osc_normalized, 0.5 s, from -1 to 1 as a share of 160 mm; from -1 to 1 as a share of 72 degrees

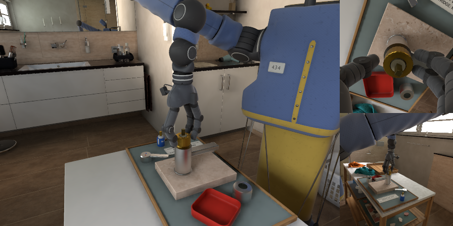R 608 -154 913, -1 0 -100, -100 -3 1, 58, tips 0 -41 176, 15 39 178, -15 39 178. Camera 1077 259 1231, -66 -66 -35, -70 71 -1

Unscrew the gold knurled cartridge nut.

[-0.006, -0.010, 0.003, -0.003, 0.006, -0.696, 0.24, 0.000, 0.000, 0.000, 0.000, 0.000, 0.000, 0.000, 0.000, 0.000]
